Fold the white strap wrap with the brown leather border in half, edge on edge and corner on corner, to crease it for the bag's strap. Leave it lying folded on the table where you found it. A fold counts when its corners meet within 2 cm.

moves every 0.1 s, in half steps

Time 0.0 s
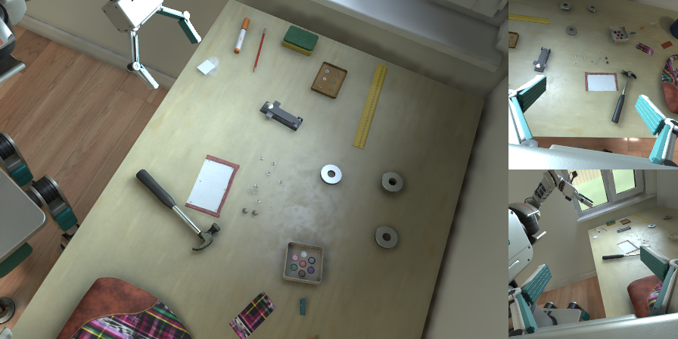C562 R404712296547515587587510452144e301746246 L480711423556574463448496415144e404686519

hold
L507516489501498502500
L516542473504496505500
L526570455505494509500
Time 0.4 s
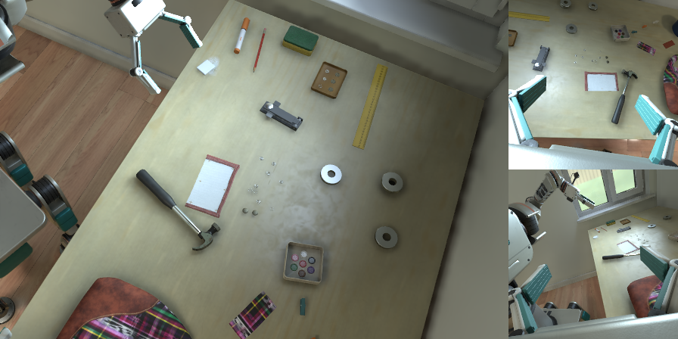C562 R404712296547515587587510452144e301746246 L481715421555575464449496414144e406685518

L534588441508492510500
L539598435506490511500
L538602434506490511500e624526443
L538602434506490511500
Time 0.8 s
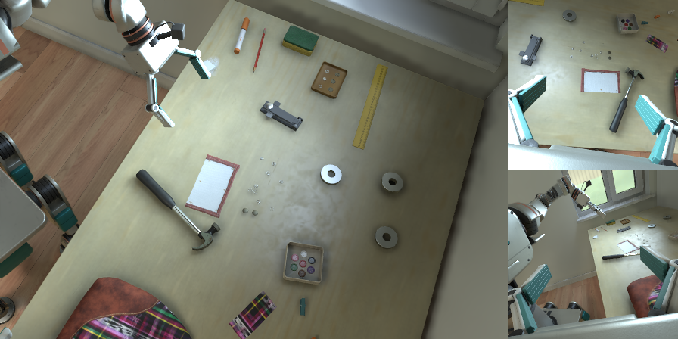C562 R404712296547515587587510452144e301746246 L487731410552580470454496411144e424685511

L539602435508492510500
L541602437508492510500
L541604437508492510500
L542606438508490510500
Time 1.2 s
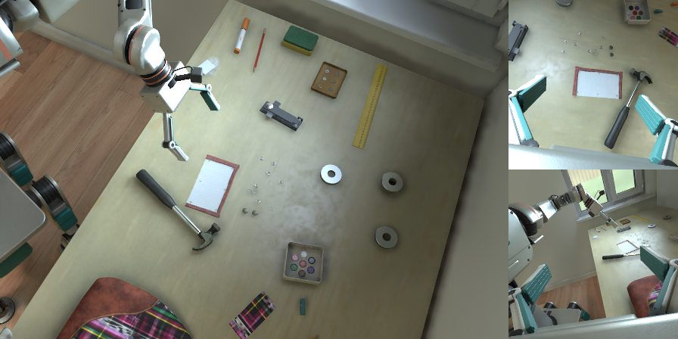C562 R404712296547515587587510451144e301746246 L494748400548585476458498409144e443695500

L541606441508490510500
L541608443506490511500
L541608447506492511500
L540600456506492511500
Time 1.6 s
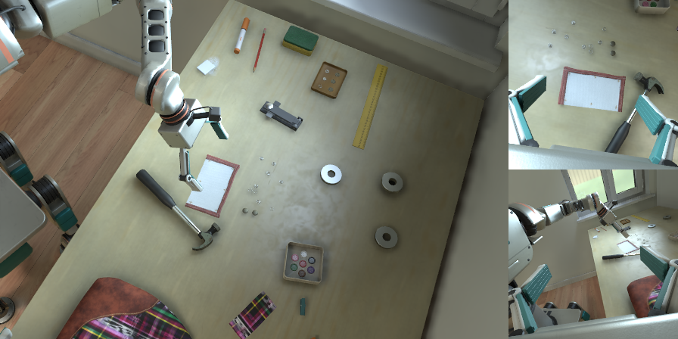C562 R404712296547515587587510451144e301746246 L501766390543588482463499407144e455708487

L535588466508492510500
L524562479
L515536488503496503500
L506514498
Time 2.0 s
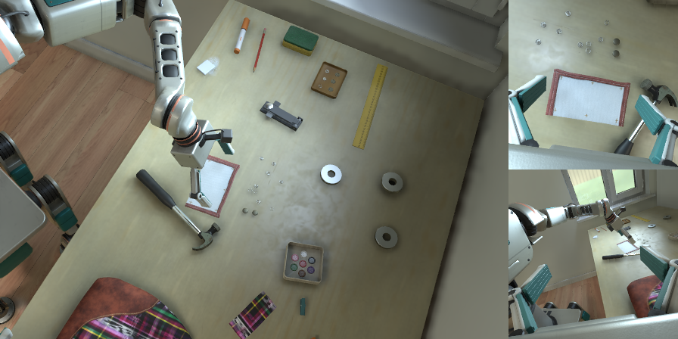C562 R404712296547515587587510452144e301746246 L505776387540591486467500406144e460716478

hold
L500500500
hold
L500504500500500500464
L502520499499500498500
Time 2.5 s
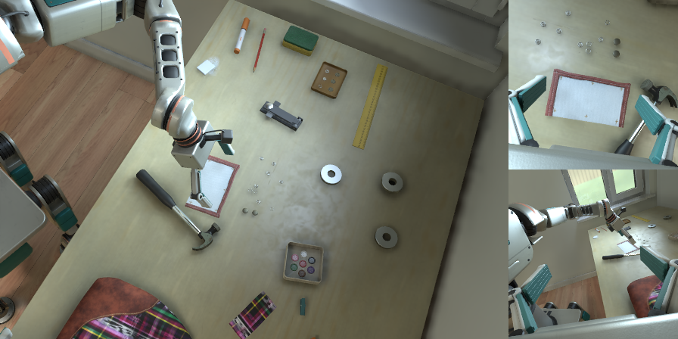C562 R404712296547515587587510452144e301746246 L505776387540591486467500406142e460716478

L502536499
L502546499499500496500
L502544499499500496500
L500536500499500496500
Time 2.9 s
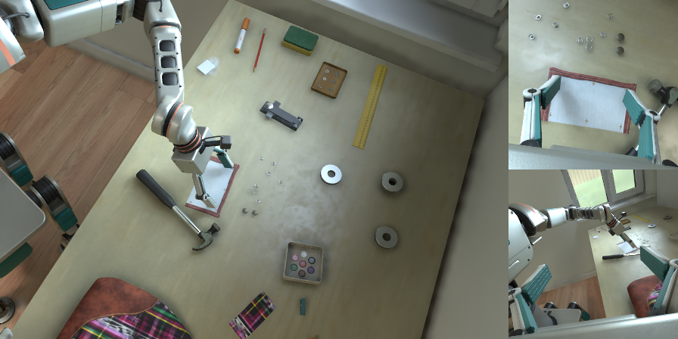C562 R404712296547515587587510452144e301746246 L506783387541590486467500406108e460718478

L500526500499500496500
L500518500
hold
hold
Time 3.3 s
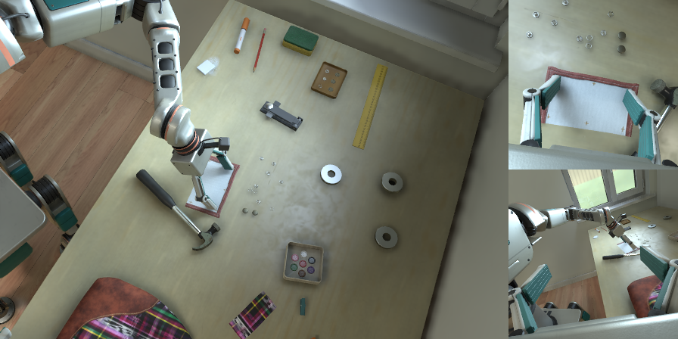C562 R404712296547515587587510452144e301745246 L506785387543589485467500406109e459719478

hold
hold
L499508503500500500487
L499506503501500504500
L498506501502500506490
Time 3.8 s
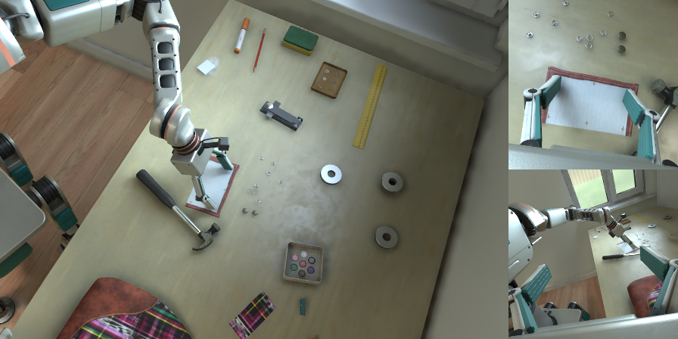C562 R404712296547515587587510452144e301746246 L506785387543589485467500406101e459719479

L498506501503500509490e506496492
L498506501504500511490
L498504501504500511490
L498502501503500509490
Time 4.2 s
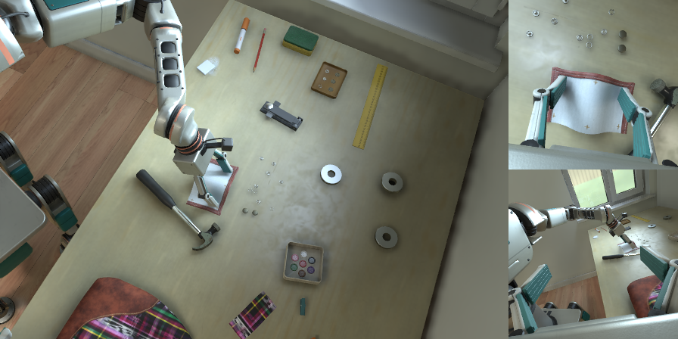C562 R404712296547515587587510452144e301745246 L505784387539591486467500406086e460718477

L498502501503500508490
L498500501502500506490
L498496501501500504490
L500494500501500502490
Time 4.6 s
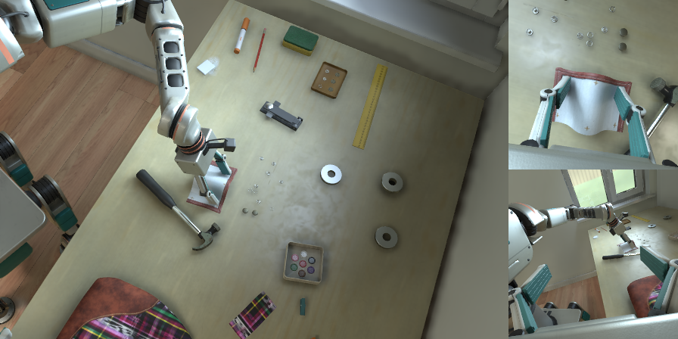C562 R404712296547515587587510452144e301745246 L505784387536593488467500406080e460718477

L502486499500500500490
L500482500500500500490
L500478500500500500490
L500480500500500500490
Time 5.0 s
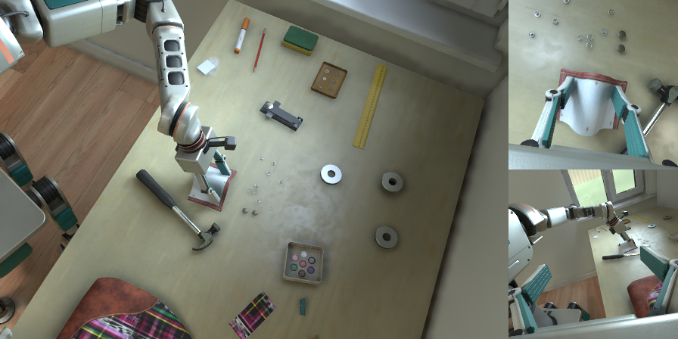C562 R404712296547515587587510452144e301745246 L505781387536593488467500406067e461718477

L502480499
L502480499500500500490
L502480499500500500490
L500482500498500501490
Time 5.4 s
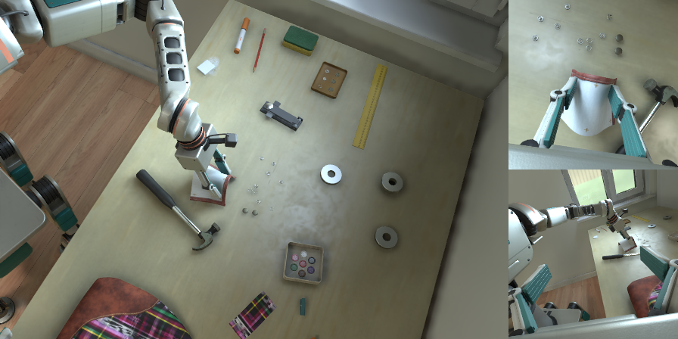C562 R404712296547515587587510452144e301745246 L505778387536593487467500406057e461717477

L499480498485500505490
L499478496474500509490
L499482498475500509490
L499488498485500505490
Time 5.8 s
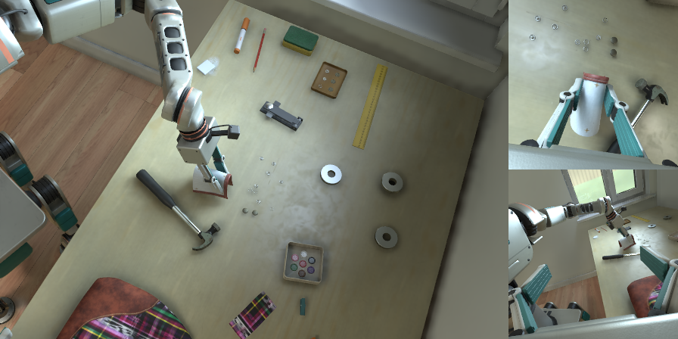C562 R404712296547515587587510452144e301745246 L505775386532592478467489406037e458713481

L499496498494500502490
L500500500498500501490
R500500500 L500500500
L500500500500500500490
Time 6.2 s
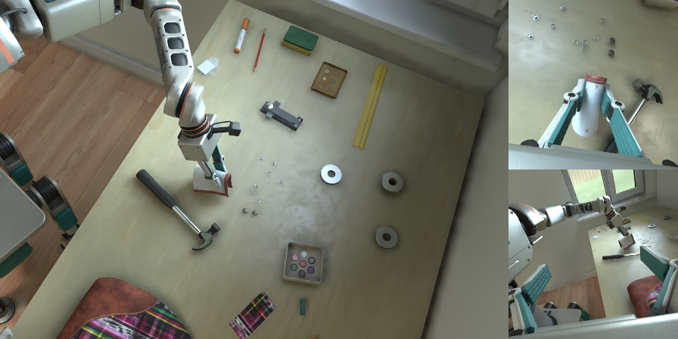C562 R404712296547515587587510452144e301745246 L505774386531592476467486406027e458713482

L500500500500500500490
L500500500500500500490
L500500500500500500490
L500500500500500500491
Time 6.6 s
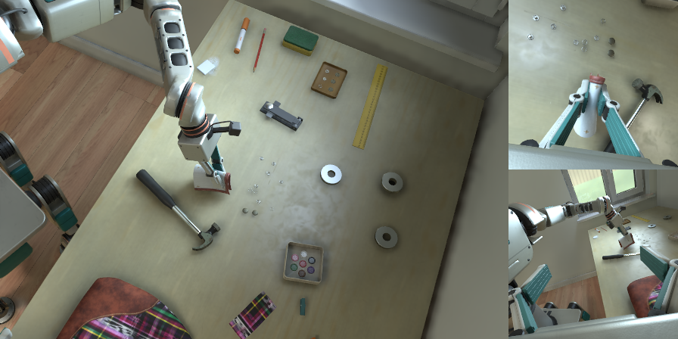C562 R404712296547515587587510452144e301745246 L505774386531592476467486407015e458713482

L500502500500500500493
hold
L500500500500500500495
hold
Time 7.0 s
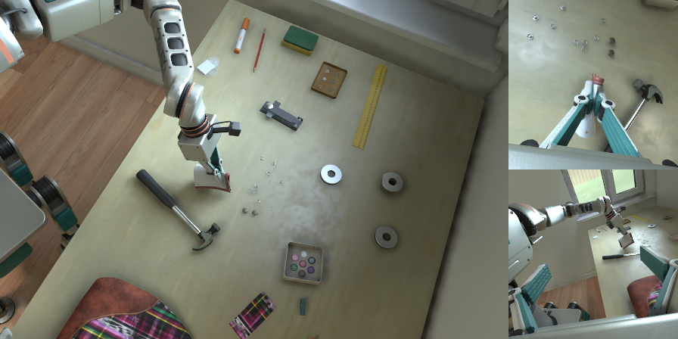C562 R404712296547515587587510452144e301745246 L505774386531592476467486407003e458713482

hold
hold
hold
L497498492486500509500
L497496484473502518500
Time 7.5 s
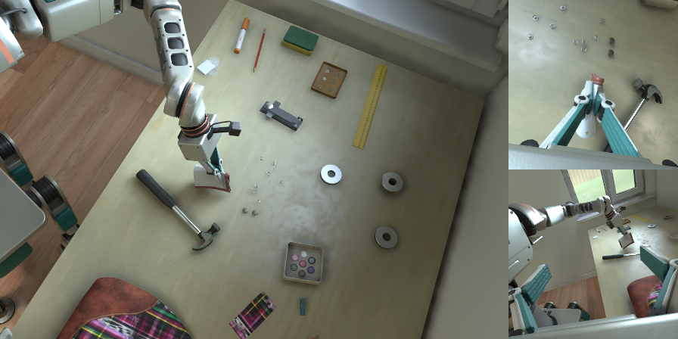C562 R404712296547515587587510452144e301745246 L505774386531592474467485407002e458712483

L497498480462504524500
L499500479456504526500
L498506484454504525500
L500510489453502523500
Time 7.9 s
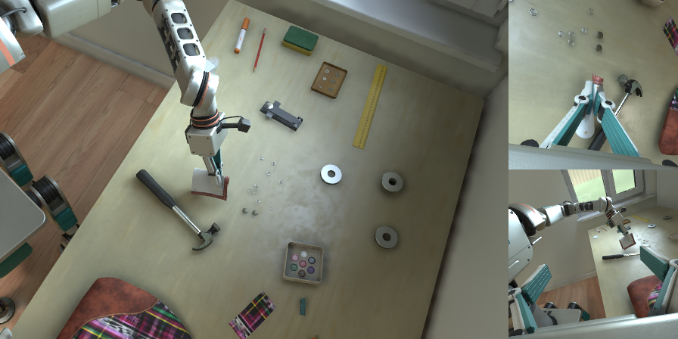C562 R404712295547515587587510452144e301745246 L504774383517587454470460414002e455709487

L504520499453504523500
L508528510454504520500
L514536521459502517500
L514536527464500513514
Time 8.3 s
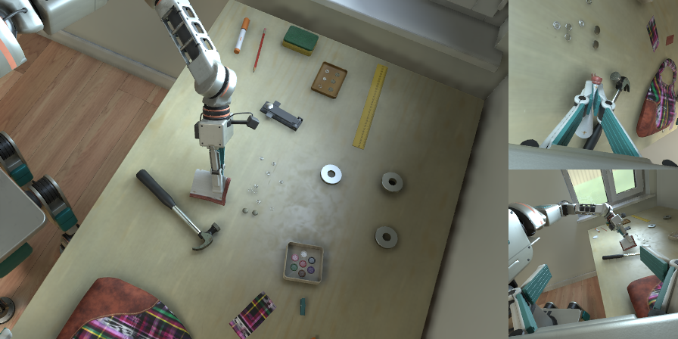C562 R404712296547515587587510452144e301745246 L505779383505574433475436428002e452707491

L512526521
hold
L504506505
L499502504498500501512
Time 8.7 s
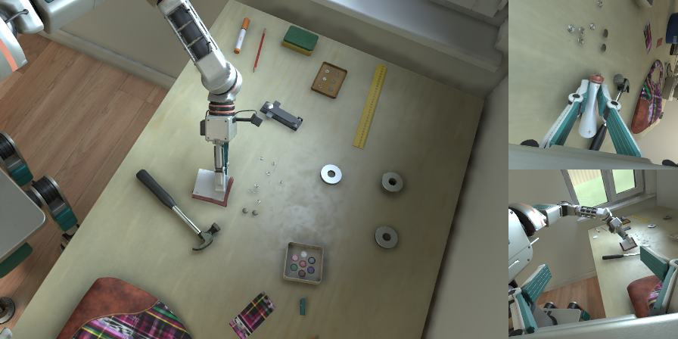C562 R404712296547515587587510452144e301745246 L507782386503567426477428434017e451707492

L503496514
L508492529
L513492542
L516492552502500499500
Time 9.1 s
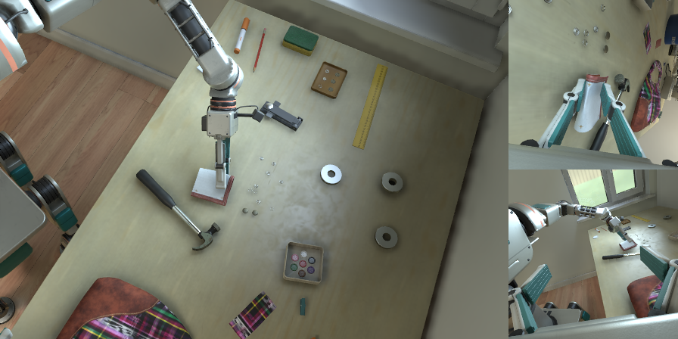C562 R404712296547515587587510452144e301745246 L508781390503567425477428435029e450705493

L517492553509498495500
L516488552518498490503
L511480543529496486503
L508474533538496482500
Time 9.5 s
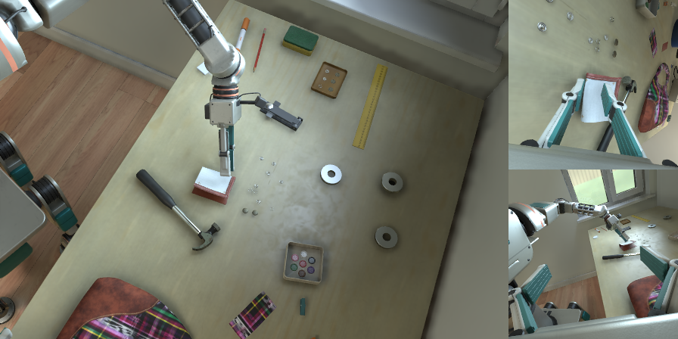C562 R404712296547515587587510452144e301745246 L510779398507572431475434429032e448700496

L504470522541496479500
L500472513543496478469
L499476503545496478500
L498482494545496478500
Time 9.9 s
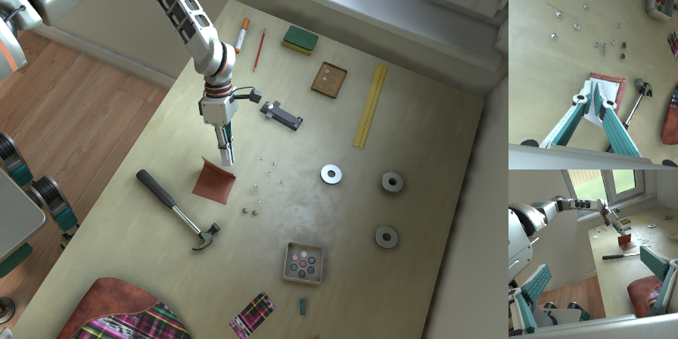C562 R404712296547515587587510452144e301745246 L510775401517585450470457415000e447697496

L498490488543496476500
L497496486537496478500
L499498490526498484500
L500498494
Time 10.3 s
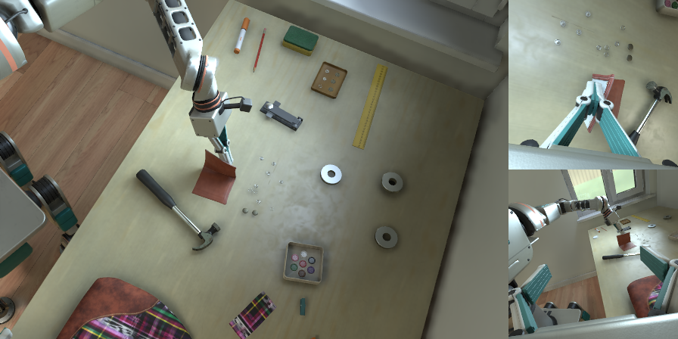C562 R404712296547515587587510452144e301745246 L509773399528591470468480408000e451704492

hold
hold
hold
hold
L481500507512500498500
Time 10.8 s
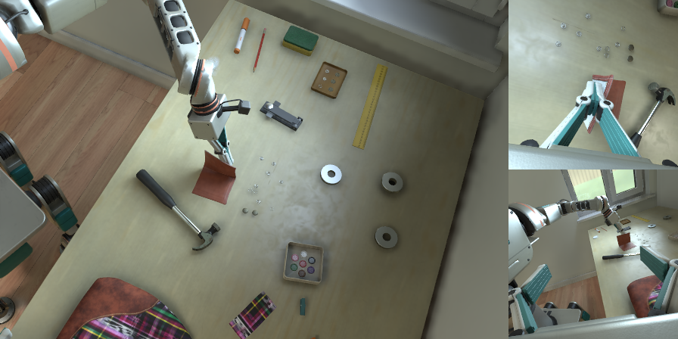C562 R404712296547515587587510452144e301745246 L510773399530591472467483407000e451706492

L465502510522500496500
L458504502527500493500
L466508493527500493500
L474516481521500493500
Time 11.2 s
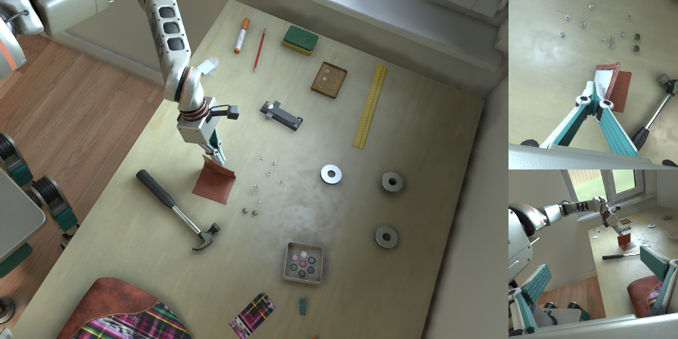C562 R404712296547515587587510452144e301745246 L504774400533593484467495406000e453709489

L485524476515500495500e524544460
L491534482508500497500
L497542491498500501500
L500542500
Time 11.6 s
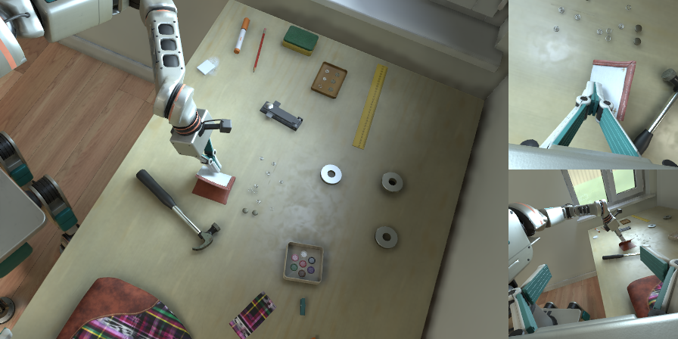C562 R404712296547515587587510452144e301745246 L502779396535593490467502406000e456715484

L499540504
L501530502
L501522502
hold
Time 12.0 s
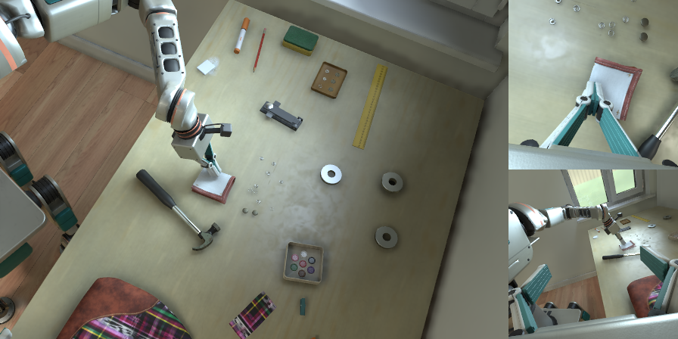C562 R404712296547515587587510452144e301745246 L502784397534593488467500406000e455716485

L498502501
L500492500
L500476500
L506460500
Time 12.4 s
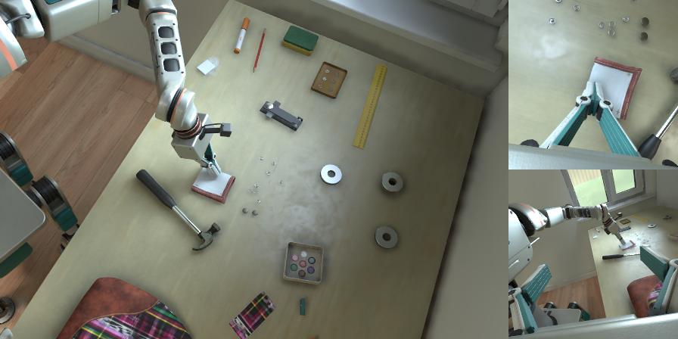C562 R404712296547515587587510452144e301745246 L502783397534593488467500406000e455715485

L515450499
L530458496
L542470492
L535484492
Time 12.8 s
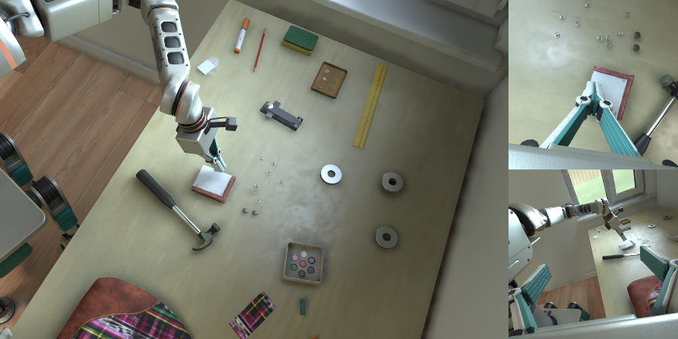C562 R404712296547515587587510452144e301745246 L506776396534593488467500406000e456715484

hold
hold
hold
hold
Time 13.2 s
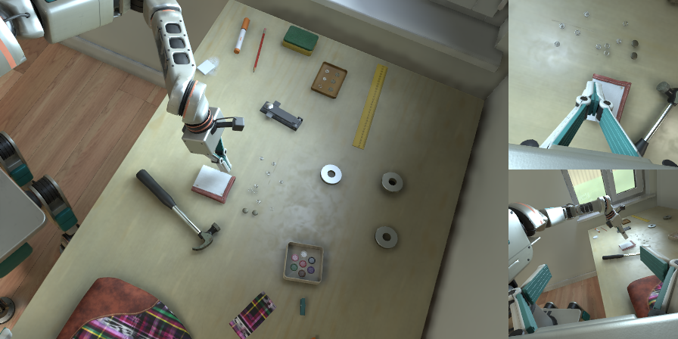C562 R404712296547515587587510452144e301745246 L508775396534593488467500406000e457716483

L500500500
L514504497498500501500
L539510490492500503500
L550522485
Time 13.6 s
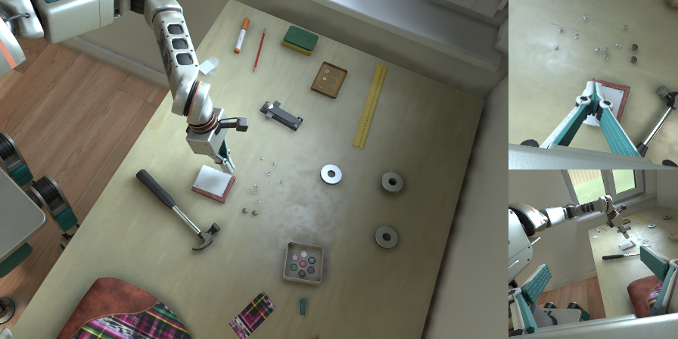C562 R404712296547515587587510452144e301745246 L512776395533593486467498406000e457716482

L541538483500500500500
L521544486506500498500
L507540491
L503530497
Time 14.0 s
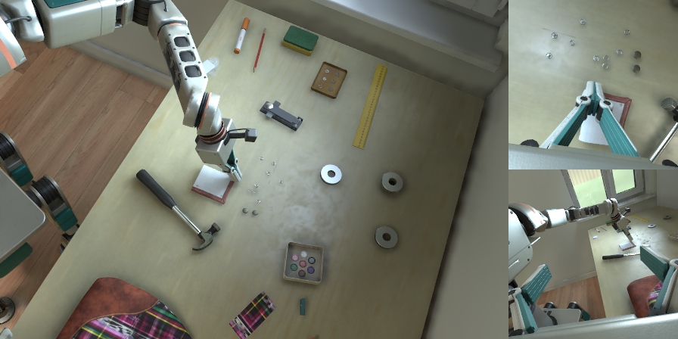C562 R404712296547515587587510452144e301745246 L516782393533593488467500406000e459721478

L502522499
L500516500
hold
hold
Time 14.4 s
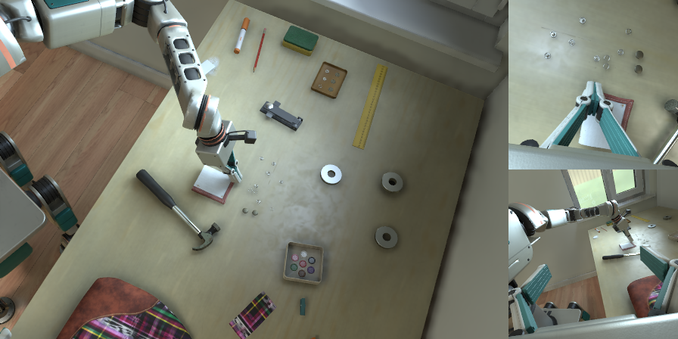C562 R404712296547515587587510452144e301745246 L516784393534593488467500406000e459722477

hold
L498486501
L497460503500500500540
L494426506499500496540
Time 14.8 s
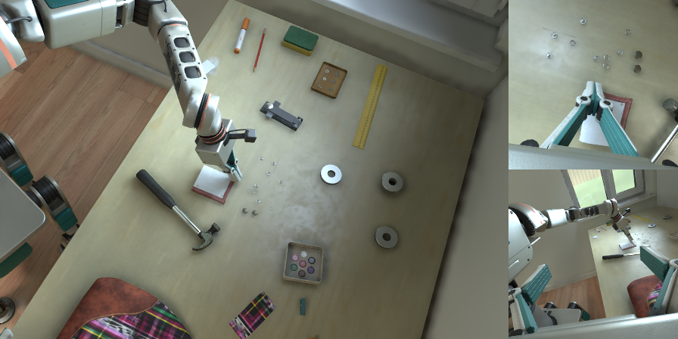C562 R404712295547515587587510452144e301746246 L516781393534593488467500406000e459722478

L484400510497500492540
L471388514497500491540
L459390517499500490540
L453400517497500491540
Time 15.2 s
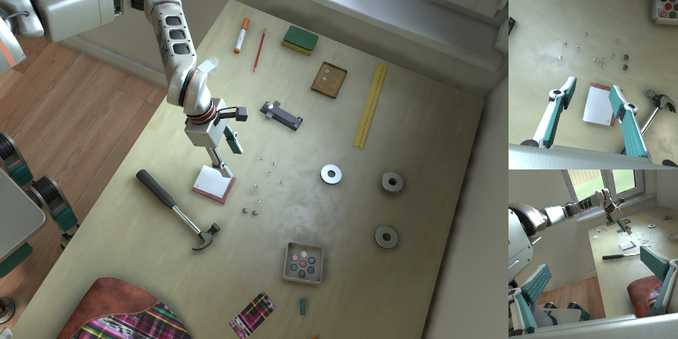C562 R404712296547515587587510452144e301745246 L511763395539591486467500406072e458714482

L450420515497500492540
L464450511499500496540
L479476507500500500540
L494492502501500502532
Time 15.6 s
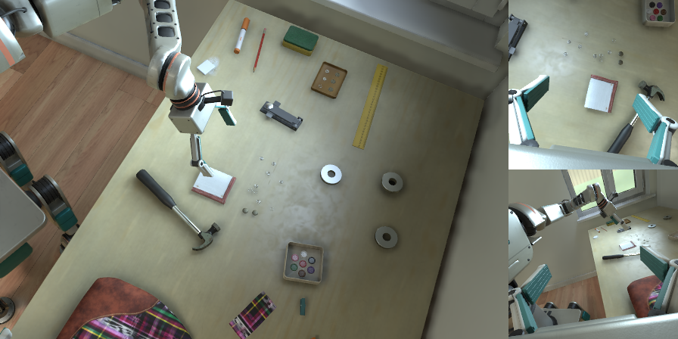C562 R404712296547515587587510452144e301745246 L505754397542590485467500406144e455708487

hold
L500500500500500500500
hold
hold
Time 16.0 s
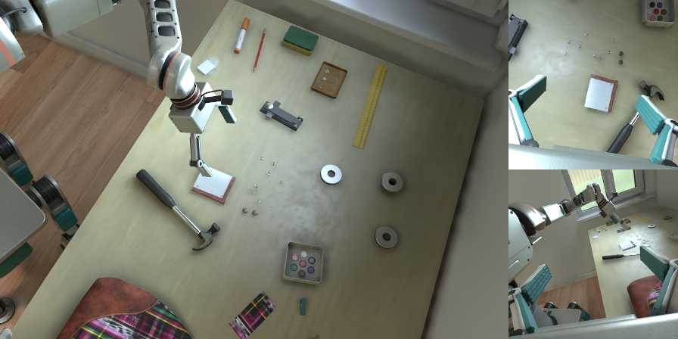C562 R404712296547515587587510452144e301745246 L505754397542590485467500406144e455708487

hold
hold
hold
hold
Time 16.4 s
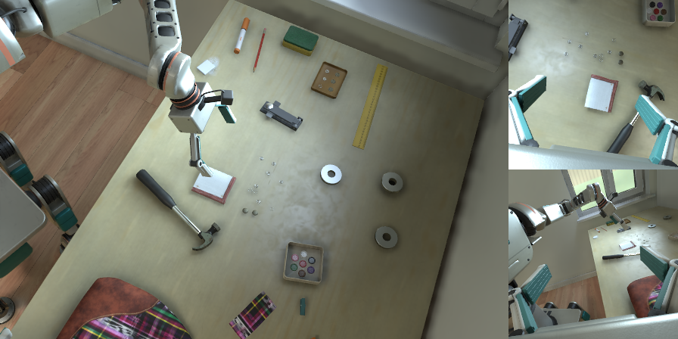C562 R404712296547515587587510452144e301745246 L505754397542590485467500406144e455708487

hold
hold
hold
hold
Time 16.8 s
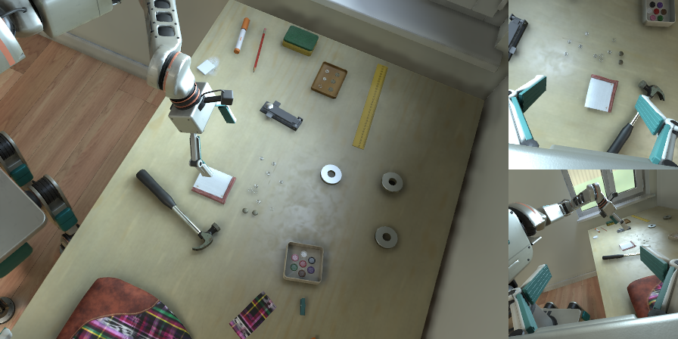C562 R404712296547515587587510452144e301745246 L505754397542590485467500406144e455708487

done
